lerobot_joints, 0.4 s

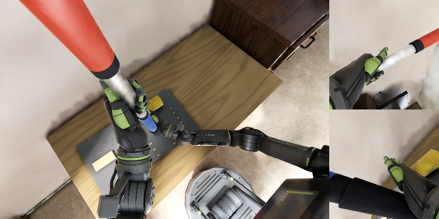R joints 44 -4 -53 67 -46 -25 169, 649 159 952, 46 88 6, 89 -46 -2, 30, tips 55 104 74, 27 143 97, 4 153 102, -18 145 97, -40 123 86. L joints 141 51 -122 102 128 19 93, 535 121 1414, 14 -90 41, -97 -20 -11, 0, tips 65 -96 79, 21 -32 68, 5 -31 58, -11 -30 51, -28 -39 66. Torso joints 362. Base. Camera 387 213 1668, 29 -25 -92, -66 -76 0
{"right_j1.pos": 44.1, "right_j2.pos": -3.7, "right_j3.pos": -52.7, "right_j4.pos": 67.4, "right_j5.pos": -45.8, "right_j6.pos": -25.3, "right_j7.pos": 168.5, "right_grip.pos": 31, "right_thumb_x.pos": 55.4, "right_thumb_y.pos": 103.7, "right_thumb_z.pos": 74.4, "right_index_x.pos": 26.7, "right_index_y.pos": 143.3, "right_index_z.pos": 97.0, "right_middle_x.pos": 4.5, "right_middle_y.pos": 153.3, "right_middle_z.pos": 101.9, "right_ring_x.pos": -17.7, "right_ring_y.pos": 145.2, "right_ring_z.pos": 97.3, "right_little_x.pos": -39.6, "right_little_y.pos": 122.7, "right_little_z.pos": 85.8, "left_j1.pos": 141.4, "left_j2.pos": 50.7, "left_j3.pos": -122.3, "left_j4.pos": 101.9, "left_j5.pos": 127.9, "left_j6.pos": 19.0, "left_j7.pos": 92.6, "left_grip.pos": 0, "left_thumb_x.pos": 64.6, "left_thumb_y.pos": -96.0, "left_thumb_z.pos": 79.0, "left_index_x.pos": 21.2, "left_index_y.pos": -31.5, "left_index_z.pos": 68.3, "left_middle_x.pos": 5.2, "left_middle_y.pos": -30.6, "left_middle_z.pos": 58.1, "left_ring_x.pos": -11.3, "left_ring_y.pos": -29.8, "left_ring_z.pos": 51.3, "left_little_x.pos": -28.1, "left_little_y.pos": -39.2, "left_little_z.pos": 65.7, "t1.pos": 361.9, "forward.pos": 0.0, "left.pos": 0.0, "turn_left.pos": 0.0}

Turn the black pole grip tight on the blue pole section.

{"right_j1.pos": 37.4, "right_j2.pos": 5.4, "right_j3.pos": -52.2, "right_j4.pos": 85.5, "right_j5.pos": -36.9, "right_j6.pos": -30.1, "right_j7.pos": 158.7, "right_grip.pos": 31, "right_thumb_x.pos": 55.1, "right_thumb_y.pos": 103.6, "right_thumb_z.pos": 74.4, "right_index_x.pos": 26.7, "right_index_y.pos": 142.7, "right_index_z.pos": 97.9, "right_middle_x.pos": 4.4, "right_middle_y.pos": 153.1, "right_middle_z.pos": 101.7, "right_ring_x.pos": -17.7, "right_ring_y.pos": 145.1, "right_ring_z.pos": 97.4, "right_little_x.pos": -40.0, "right_little_y.pos": 124.2, "right_little_z.pos": 83.9, "left_j1.pos": 142.1, "left_j2.pos": 50.3, "left_j3.pos": -123.3, "left_j4.pos": 102.7, "left_j5.pos": 131.3, "left_j6.pos": 20.3, "left_j7.pos": 92.5, "left_grip.pos": 0, "left_thumb_x.pos": 64.6, "left_thumb_y.pos": -95.0, "left_thumb_z.pos": 79.9, "left_index_x.pos": 21.5, "left_index_y.pos": -33.0, "left_index_z.pos": 63.2, "left_middle_x.pos": 5.2, "left_middle_y.pos": -34.8, "left_middle_z.pos": 56.5, "left_ring_x.pos": -11.5, "left_ring_y.pos": -31.4, "left_ring_z.pos": 48.8, "left_little_x.pos": -28.6, "left_little_y.pos": -40.5, "left_little_z.pos": 62.5, "t1.pos": 362.9, "forward.pos": 0.0, "left.pos": -0.2, "turn_left.pos": 0.0}
